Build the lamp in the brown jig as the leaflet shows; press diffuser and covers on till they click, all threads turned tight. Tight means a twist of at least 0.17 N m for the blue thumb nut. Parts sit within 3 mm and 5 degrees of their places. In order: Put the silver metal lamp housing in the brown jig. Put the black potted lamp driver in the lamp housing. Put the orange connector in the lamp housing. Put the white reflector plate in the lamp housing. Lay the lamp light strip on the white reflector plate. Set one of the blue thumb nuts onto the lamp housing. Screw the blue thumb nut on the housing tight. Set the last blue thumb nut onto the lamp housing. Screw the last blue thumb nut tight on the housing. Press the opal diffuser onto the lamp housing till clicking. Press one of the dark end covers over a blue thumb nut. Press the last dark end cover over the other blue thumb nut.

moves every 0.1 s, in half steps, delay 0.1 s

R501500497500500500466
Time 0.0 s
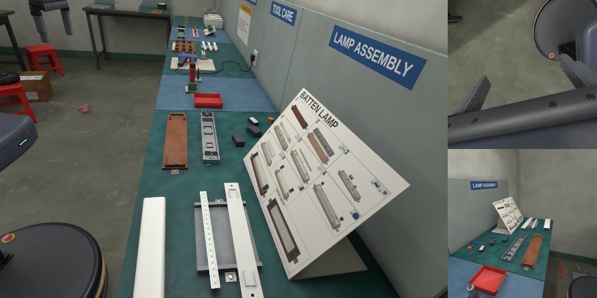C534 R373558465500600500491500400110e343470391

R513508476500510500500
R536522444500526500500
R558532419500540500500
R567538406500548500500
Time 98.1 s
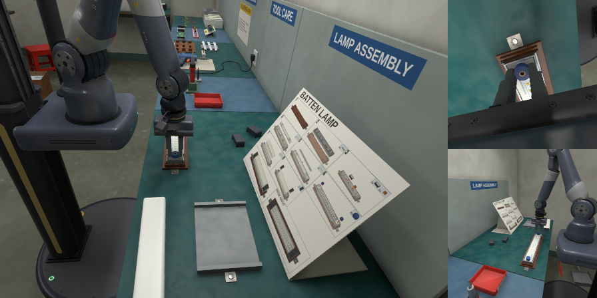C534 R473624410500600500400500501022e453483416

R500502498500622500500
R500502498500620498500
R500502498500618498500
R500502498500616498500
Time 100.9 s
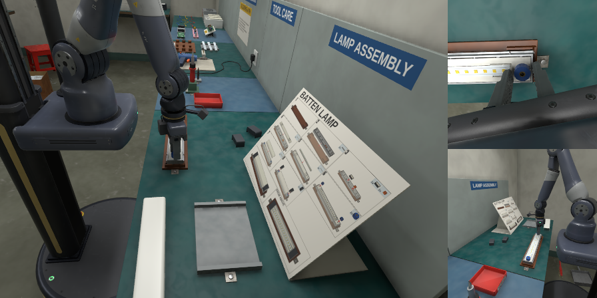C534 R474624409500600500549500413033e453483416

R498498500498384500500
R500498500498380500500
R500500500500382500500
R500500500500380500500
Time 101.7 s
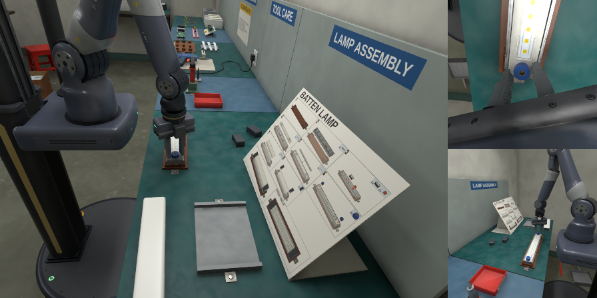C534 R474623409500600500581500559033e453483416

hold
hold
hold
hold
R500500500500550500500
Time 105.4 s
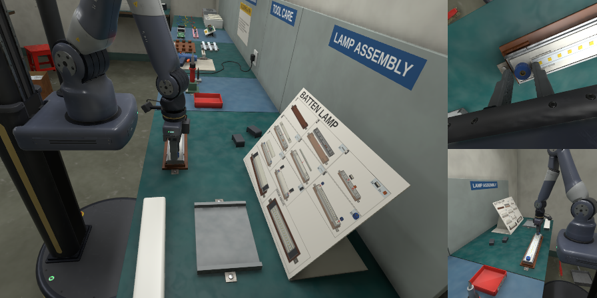C534 R474623409500600500489500599032e453483416

R498500498500380500500
R498498498500380500500
R498498500500382500500
R500500500500382500500
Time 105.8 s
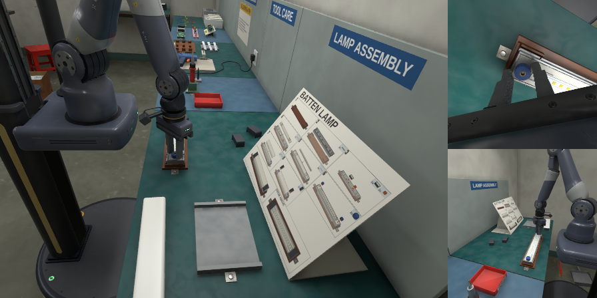C534 R473623409500600500417500555032e453483416

R500500500500380500500
R500500500500380500500
R500500500498380500500
R500500500498382500500
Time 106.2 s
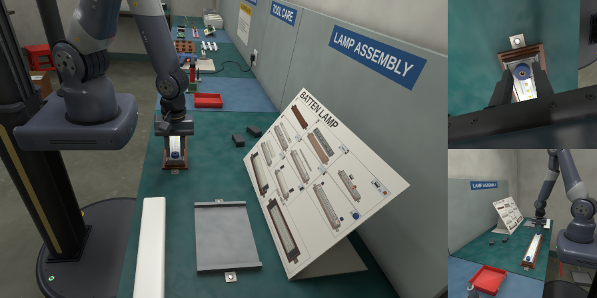C534 R474623409500600500405500470032e453483416

R498498500500382500500
R498498498500382500500
R500500498500384500500
R500500500500380500500
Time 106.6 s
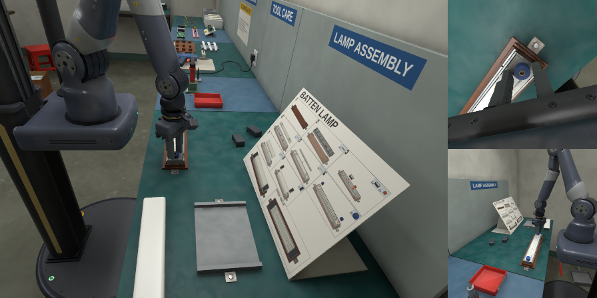C534 R473623409500600500463500407032e453483416

R500500500500382500500
R498500500498382500500
R498500500498382500500
R498498500500382500500
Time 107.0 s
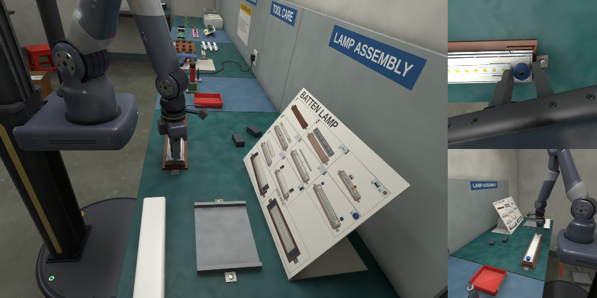C534 R474623409500600500550500413032e453483416

R500498500500386500500
R500500500498402500500
R500500500498426500468
R500500500500458500500
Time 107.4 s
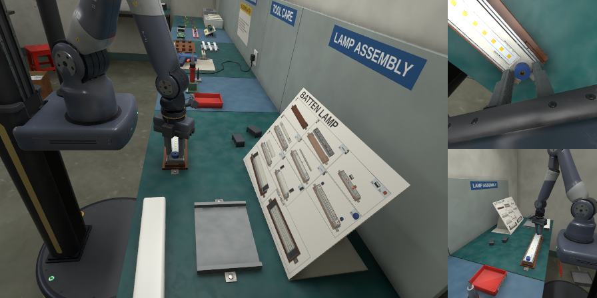C534 R474623409500600500597500477032e453483416

hold
R500500498500498500500
hold
hold
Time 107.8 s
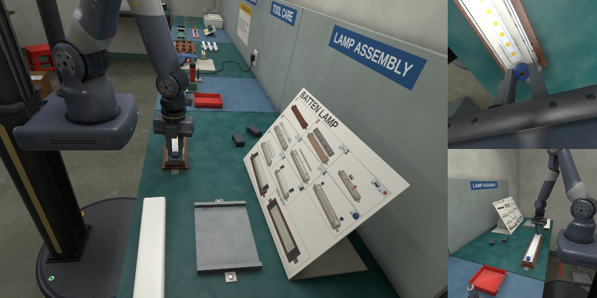C534 R474623409500600500600500496022e453483416

R500500498500550500500
R500500498500600500500
R500500498500618500500
R500500498500620500500
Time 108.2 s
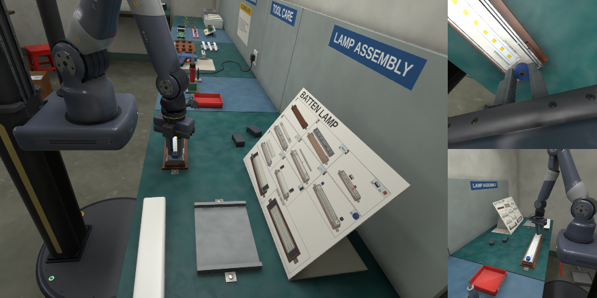C534 R474623409500600500592500462022e453483416

R500500498502620498500
R500500498502620498500
R500498498500620500500
R500498498500618502500
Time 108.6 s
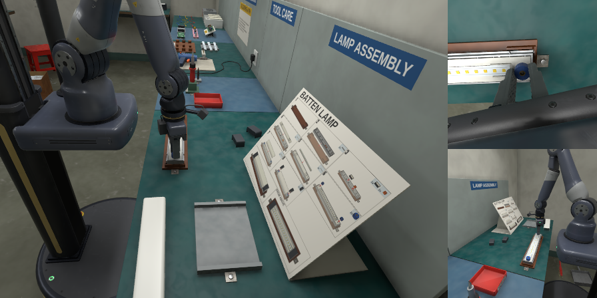C534 R474623409501600500527500404022e453483416

R498498498502620500500
R500498498500618498500
R500498500500618500500
R500500500500620500500
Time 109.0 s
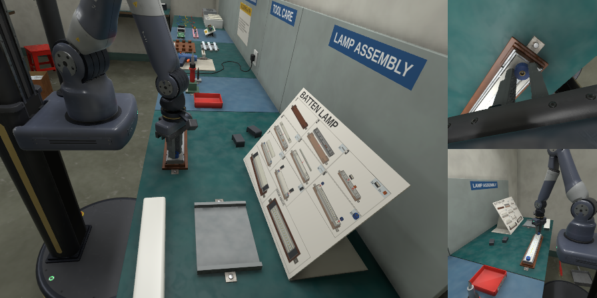C534 R473623409500600500443500418022e453483416

R500500498502622498500
R500498498502618498500
R500498498500620500500
R500498500500618500500
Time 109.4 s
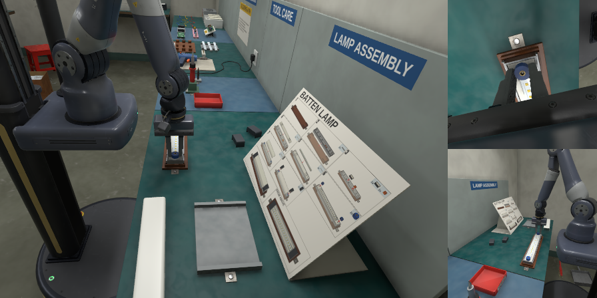C534 R474623409500600500400500494022e453483416

R500498500500620500500
R500498500500618500500
R500498498500618498500
R500498498500616498500
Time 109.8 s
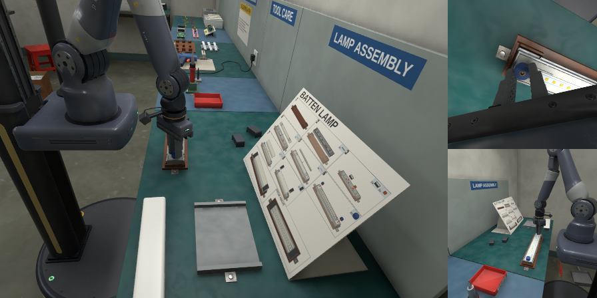C534 R474623409500600500432500574022e453483416

R500498498500600500500
R500498498500572500510
R500498498500540500500
R498498500500514500500
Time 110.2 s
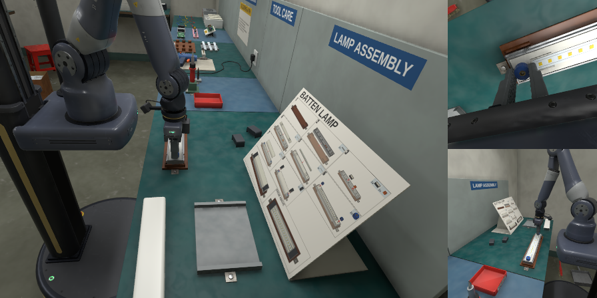C534 R474623409500600500498500600025e453483416

R498500500
R500500500500492500500
R500500500500450500500
R498500500500406500500
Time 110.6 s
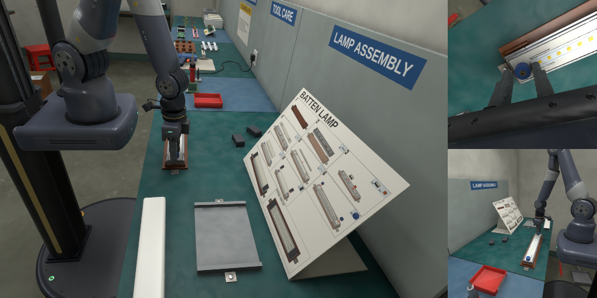C534 R474623409500600500502500600032e453483416

R498500500500384500500
R500500500500382500500
R500500500500384500500
R500498500500380500500
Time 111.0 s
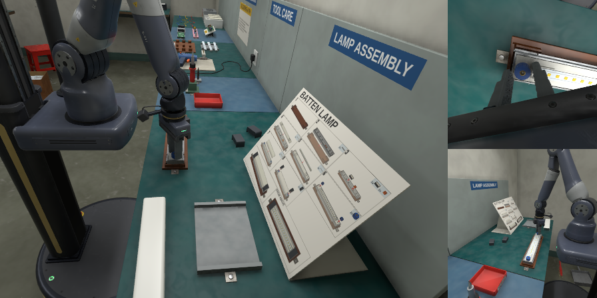C534 R474623409500600500431500573032e453483416

R498498498498382500500
R498500498498382500500
R500500500500380500500
R500500500500382500500
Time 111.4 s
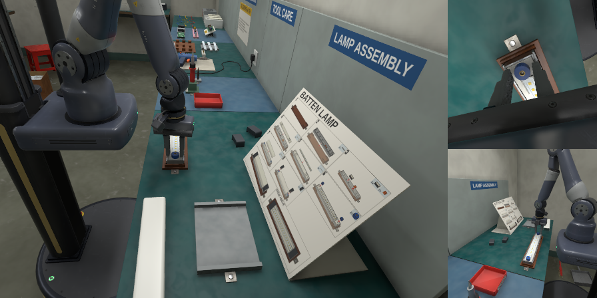C534 R473623409500600500400500492032e453483416

R500500500500382500500
R498500500500382500500
R498498500500384500500
R500498500498380500500
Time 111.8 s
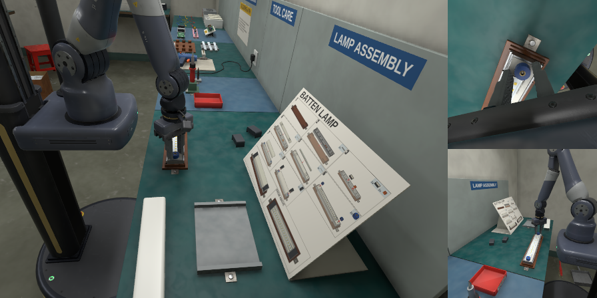C534 R474623409500600500443500418032e453483416

R500500500498382500500
R500500500500382500500
R498500498500380500500
R500500498498382500500
